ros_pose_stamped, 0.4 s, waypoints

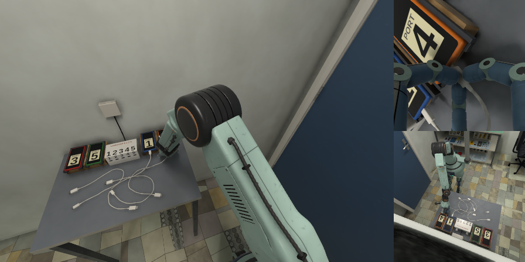R 615 164 45, 60 0 -80, -80 1 -60, 8, tips 0 -9 129, 11 7 132, -12 6 131. Base. Camera 49 184 713, 68 -23 -70, -32 -95 0
pose: {position: {x: 0.6150, y: 0.1639, z: 0.0446}, orientation: {x: -0.666, y: 0.676, z: -0.221, w: 0.222}}
gripper: {position: 0.0081}
thumb: {thumb_x: 0.0000, thumb_y: -0.0095, thumb_z: 0.1295}
index: {index_x: 0.0112, index_y: 0.0065, index_z: 0.1316}
middle: {middle_x: -0.0121, middle_y: 0.0065, middle_z: 0.1311}
base: {forward: 0.0000, left: 0.0000, turn_left: 0.000}

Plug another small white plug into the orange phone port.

pose: {position: {x: 0.6201, y: 0.1635, z: 0.0442}, orientation: {x: -0.666, y: 0.677, z: -0.222, w: 0.222}}
gripper: {position: 0.0000}
thumb: {thumb_x: 0.0000, thumb_y: -0.0053, thumb_z: 0.1285}
index: {index_x: -0.0068, index_y: -0.0005, index_z: 0.1166}
middle: {middle_x: 0.0059, middle_y: 0.0005, middle_z: 0.1171}
